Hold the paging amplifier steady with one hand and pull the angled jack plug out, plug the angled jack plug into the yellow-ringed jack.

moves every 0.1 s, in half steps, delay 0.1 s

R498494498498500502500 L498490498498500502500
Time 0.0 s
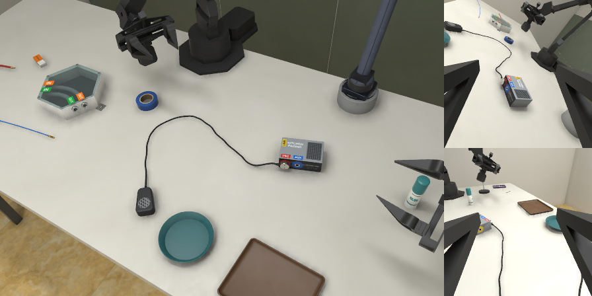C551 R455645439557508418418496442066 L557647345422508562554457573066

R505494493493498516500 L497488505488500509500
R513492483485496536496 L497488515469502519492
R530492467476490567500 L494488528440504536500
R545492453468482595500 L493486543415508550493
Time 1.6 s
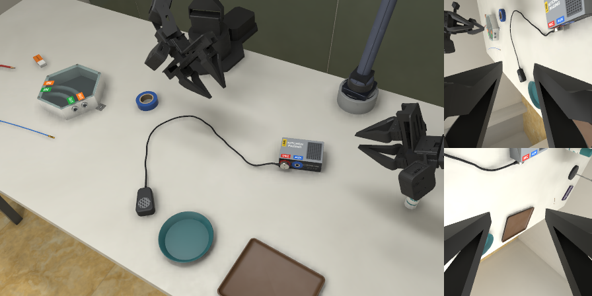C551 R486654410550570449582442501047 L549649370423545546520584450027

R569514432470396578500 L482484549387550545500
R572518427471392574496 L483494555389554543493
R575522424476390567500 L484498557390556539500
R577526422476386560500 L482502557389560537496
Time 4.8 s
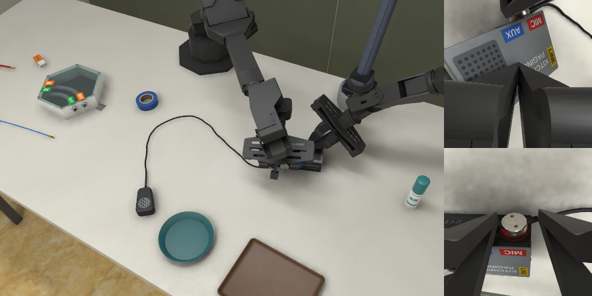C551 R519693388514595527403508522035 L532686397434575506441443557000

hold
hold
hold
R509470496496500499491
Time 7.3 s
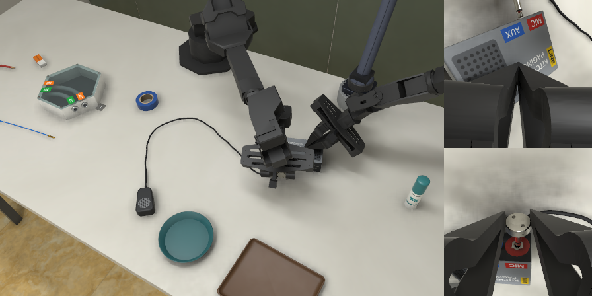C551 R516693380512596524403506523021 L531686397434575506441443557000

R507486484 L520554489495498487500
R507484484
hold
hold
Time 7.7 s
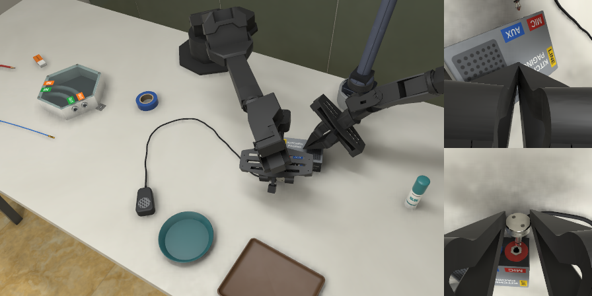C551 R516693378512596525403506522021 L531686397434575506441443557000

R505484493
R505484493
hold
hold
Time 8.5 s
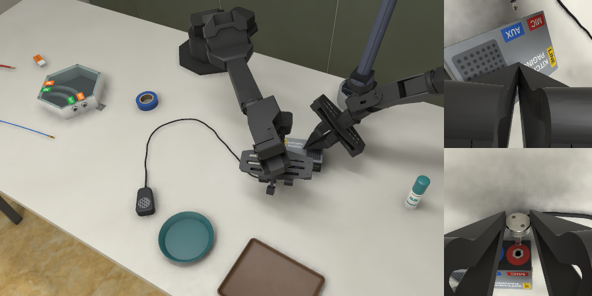C551 R516694378512596527404504529021 L531686397434575506441443557000

R449450503500564508500
R450450507500568508500
R458452513499566506500
R465454518499566506500
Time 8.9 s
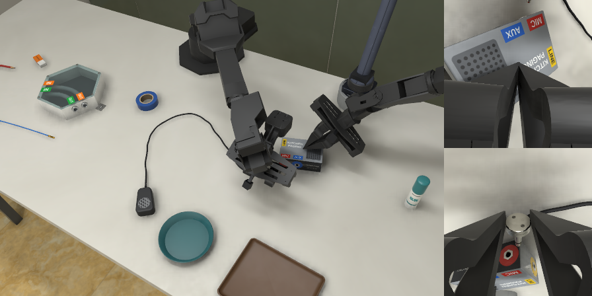C551 R507693381515595526424494565021 L531686397434575506441443557000

R473458524499566504500
R476460530499566504500
R479462535500566502500
R484464540500566502500
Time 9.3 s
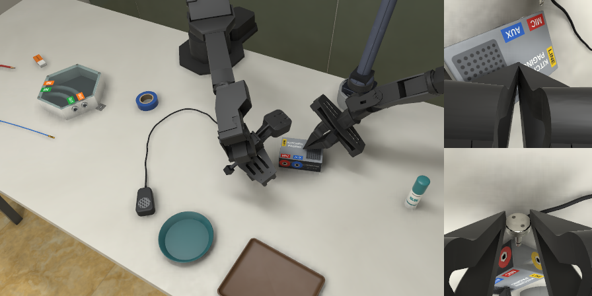C551 R503692387520595524454488588021 L531686397434575506441443557000

R490466545502566500500
R495468550502566500500
R499470551502564498500
R503472551502560498500
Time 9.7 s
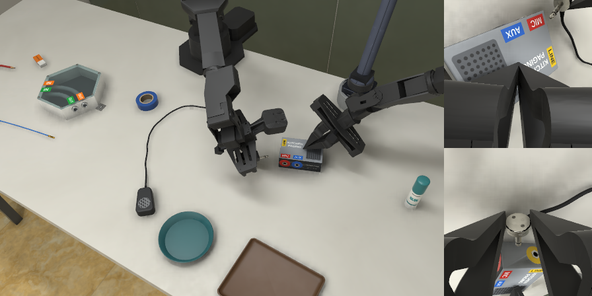C551 R501692396527594520490482598021 L531686397434575506441443557000

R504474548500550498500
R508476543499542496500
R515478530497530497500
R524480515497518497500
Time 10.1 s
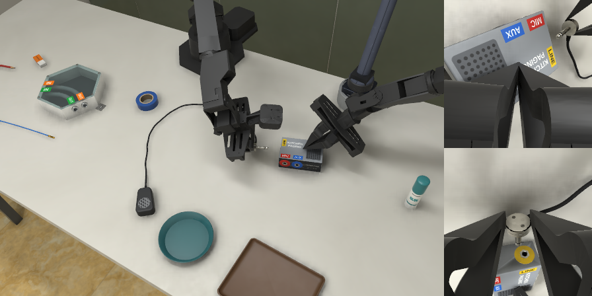C551 R502692404532593516515478596021 L531686397434575506441443557000

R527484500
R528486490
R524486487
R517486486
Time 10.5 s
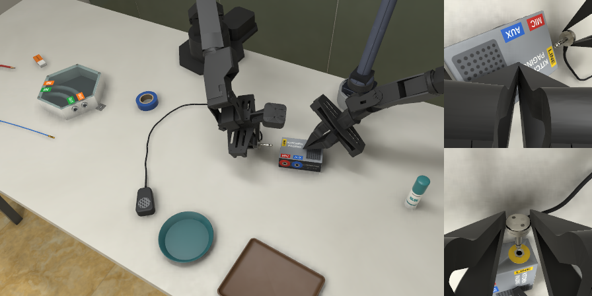C551 R505692405532593516518478596021 L531686397434575506441443557000

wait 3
R506490489
hold
R508490492500500500500
R511492494503500503500
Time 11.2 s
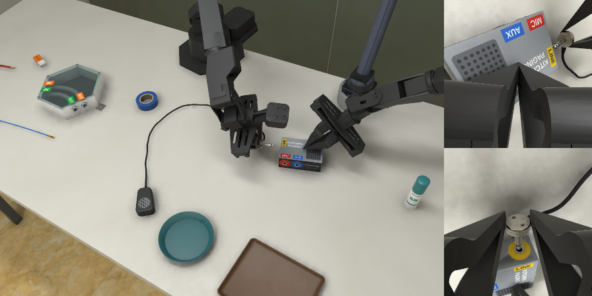C551 R506692405532593515518478596021 L531686397434575506441443557000

R516494497505500505500
R518496496505498505500
R517496494503498505500
R513494493503498503500
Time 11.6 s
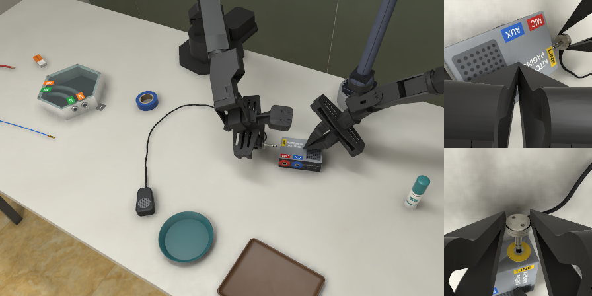C551 R508693405530593519519474595021 L531686397434575506441443557000

hold
R507490492
hold
hold
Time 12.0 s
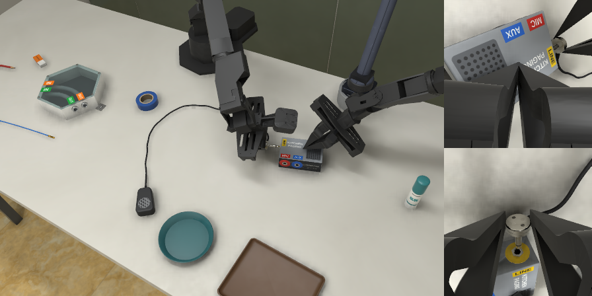C551 R509693405528593521519473594021 L531686397434575506441443557000

R506488490496500501500
R508488488
R512488489498500500500
R514488489
R516488490
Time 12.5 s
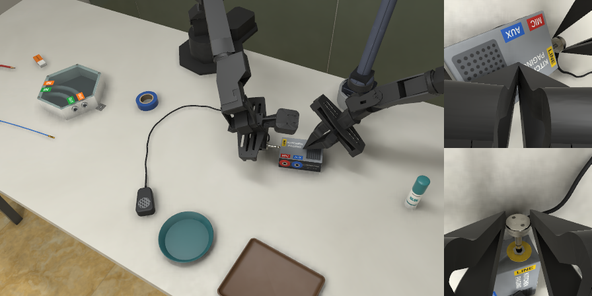C551 R510693404528594522520472594021 L531686397434575506441443557000

R518488490
hold
hold
R508486492498498502500 L520552489
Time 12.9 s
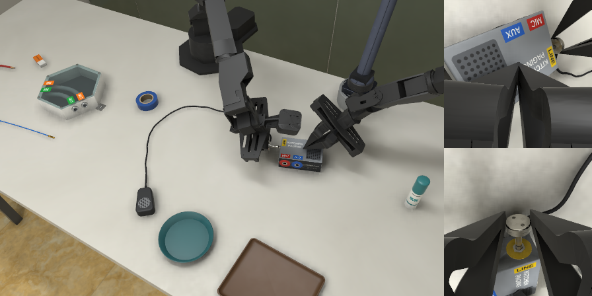C551 R511693404527594522520472594021 L531686397434575506441443557000

R500486492501494504500 L518550490495498489500
R504486491
R512486491
R529486494498496498500 L516548490
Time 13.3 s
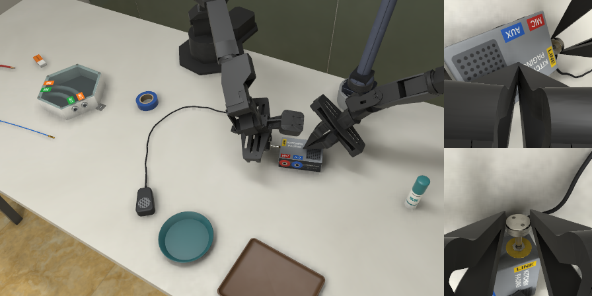C551 R511693404525594524518471594021 L531686397434575506441443557000

R544484496499496494500
R557482498498496492500
R570478501498494490500 L514546491
R585476504495494489500
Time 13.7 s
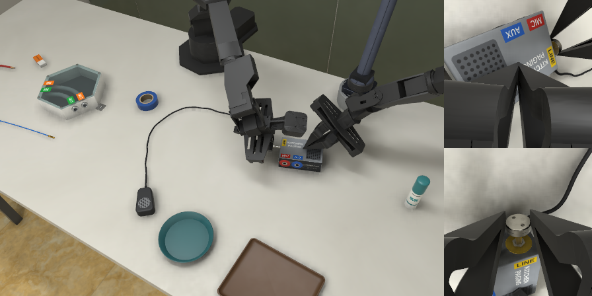C551 R513693403526593525519470593021 L531686397434575506441443557000

R592476508495490489500
R601474511495490487500 L512544491496498491500
R609474513495488485500
R616472515495486485500
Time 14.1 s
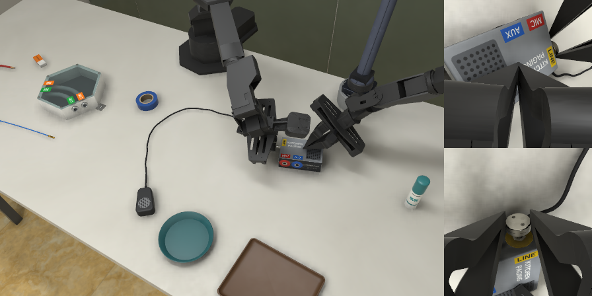C551 R514693403527593525520469593021 L531686397434575506441443557000

R620472515 L512544491
R620472516495484485500
R615474520
R607474521
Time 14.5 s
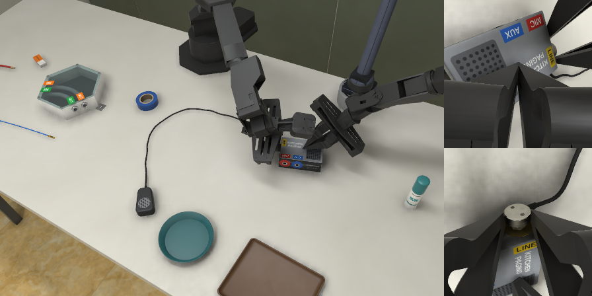C551 R517693402528593525521469593021 L531686397434575506441443557000

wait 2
R583476514494486489500 L512542491
R557476508494490491500
R531478499495496495500
R507480492496500499510 L514544491
R502480491 L516546490495498489500
R500480490495500497500 L519548492
R492478490490504490500 L519550492
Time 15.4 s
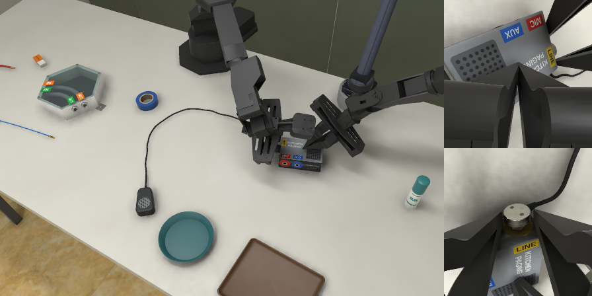C551 R517692402528593525522468592031 L531686397434575506441443557000

R482474492486508481500
R472472494483512471500
R468466495480514465500
R470466494482514465500
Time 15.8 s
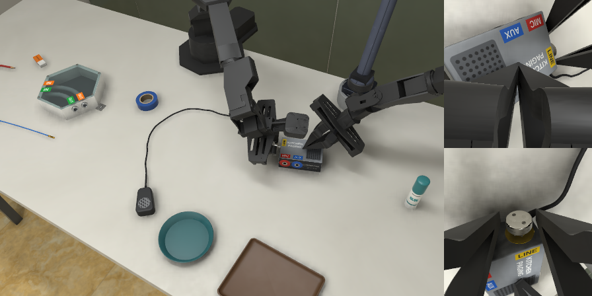C551 R515693403537590521521469593031 L531686397434575506441443557000

R477470497483512471469
R489476496489510480500
R503484495493506487500
R510484492
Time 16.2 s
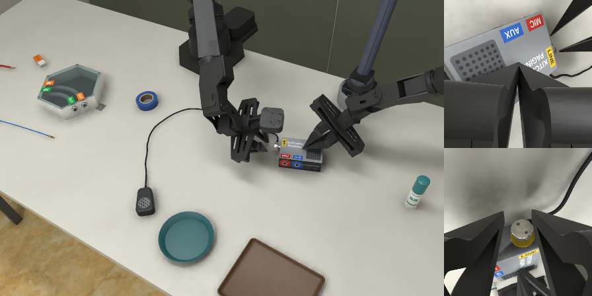C551 R510693403550585515522471593019 L531686397434575506441443557000

R513482487
R513482487
R515484486494500499500
R516486488
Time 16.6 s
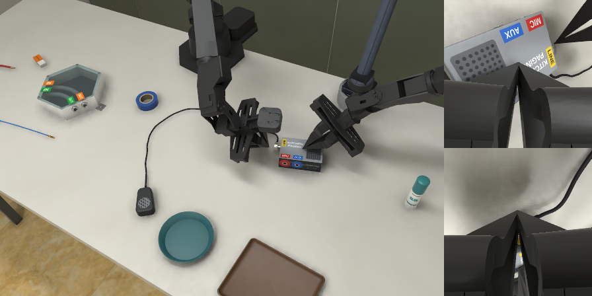C551 R512692403552584514523471593000 L531686397434575506441443557000

R516486488
R512486489
hold
hold
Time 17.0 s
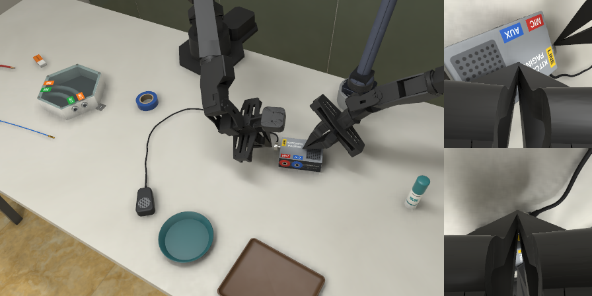C551 R513692403552584514522471593000 L531686397434575506441443557000

hold
R506488490495500497500
R509488494495498497500
R521486493 L519548492
R534484497497498495500
R551480497496498493500 L517546492
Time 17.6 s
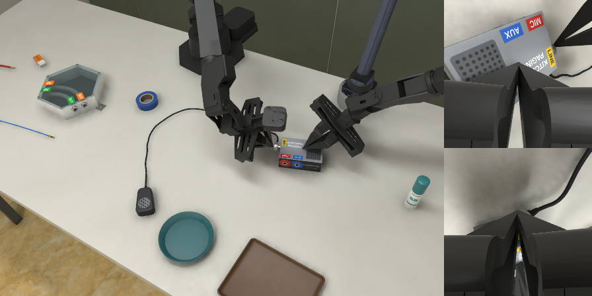C551 R514692403552584514522471593000 L531686397434575506441443557000

R567478499496496491500
R582474502495494489500 L515544493
R593472506495492487500
R603472512495488487500 L515542493496498491500
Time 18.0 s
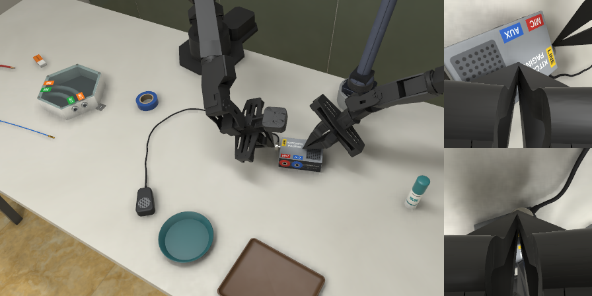C551 R515691402554583513524471593000 L531686397434575506441443557000

R608472515495486487500
R606474516
hold
hold
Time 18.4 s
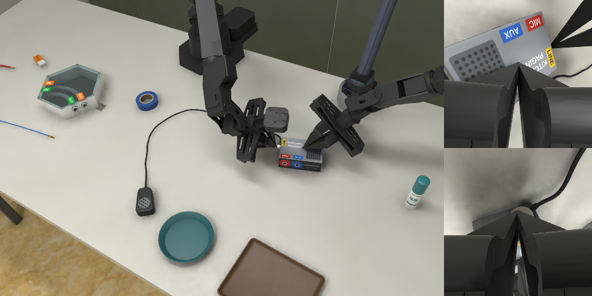C551 R516692402554583512524470592000 L531686397434575506441443557000

hold
R580474511496488491500 L513540493
R555476506494492493500 L513538493
R527480500495496497500 L511536494
R503482495496500499500 L509532494498498492500
R493480495 L505522495499498494500
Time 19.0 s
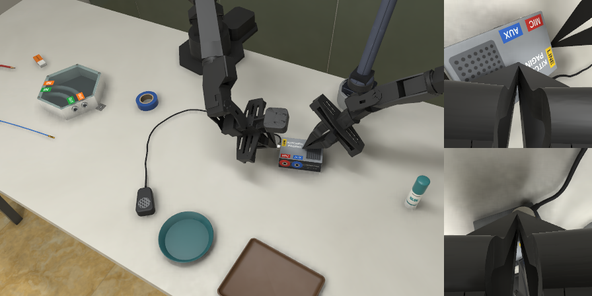C551 R516692402554583512524470592000 L531686397434575506441443558000

R482472494496500499522 L502510498500498498500
R467446491 L498500498500498502500
R454418486494500499540 L494488501501498504500
R450388476492502500535 L494476501501500504500
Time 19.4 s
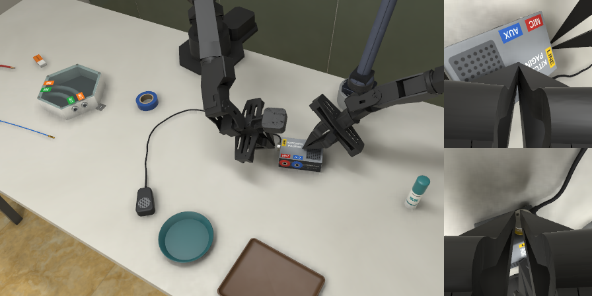C551 R513691402554583514524469592013 L531686397434575506441443557000

R451374472489502498540 L496462501501500504510
R455376471491500498500 L502432500501500504507
R461382474492498500531 L507400496503498503524
R466394475492500500500 L516372497
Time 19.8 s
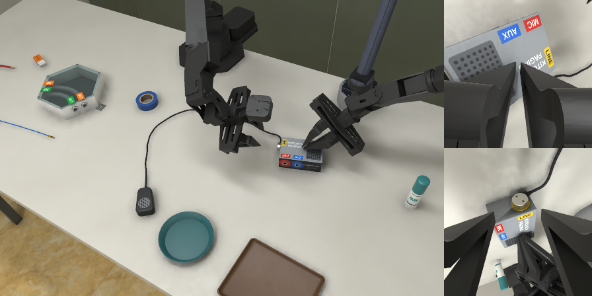C551 R506678400555583513524469592044 L531685396435575505441444558004

R475406479 L524360497508496508538
R482426483 L534368495508496508500
L538382494506498509538
L539402493
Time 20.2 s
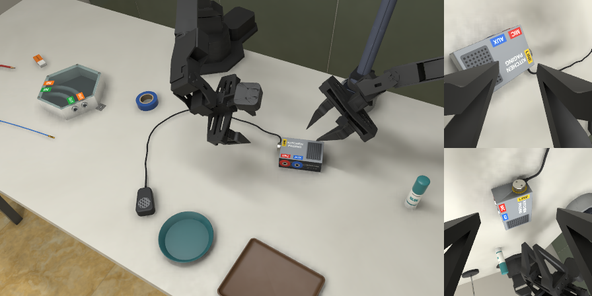C551 R501667397555583514525469592066 L536667395434575505441444558042

L537422492
L525442494
L516460497
L508472500503500503500
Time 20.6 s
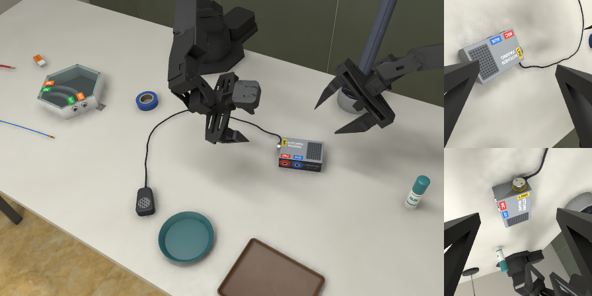C551 R501667397555583514524469592066 L541659393433574505441443557066

L504476501
hold
hold
hold
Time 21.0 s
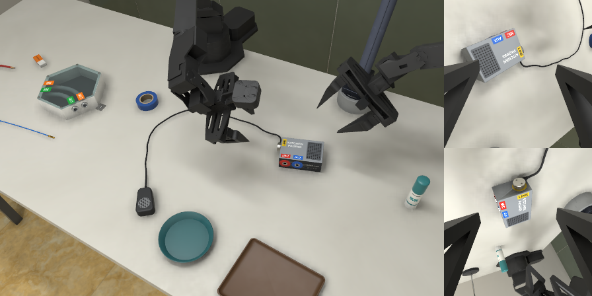C551 R501667397555583514524469592066 L542659393434575505440444557066

hold
hold
hold
hold
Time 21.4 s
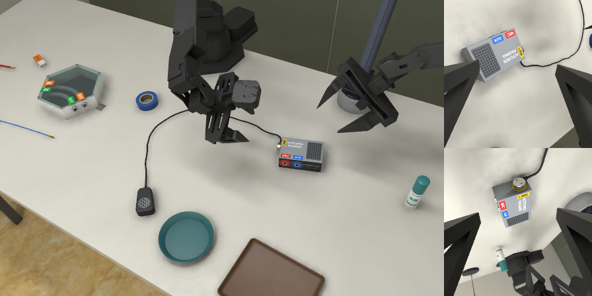C551 R501667397555583514524469592066 L542659393434575505440444557066

hold
hold
hold
hold
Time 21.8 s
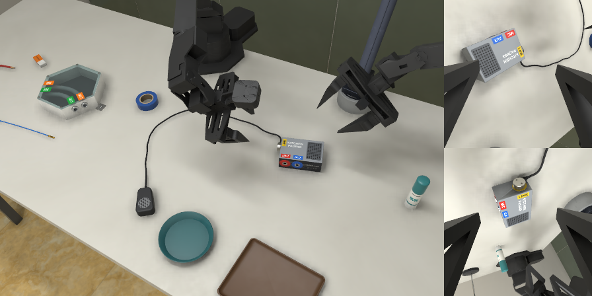C551 R501667397555583514524469592066 L542659393434575505440444557066

done
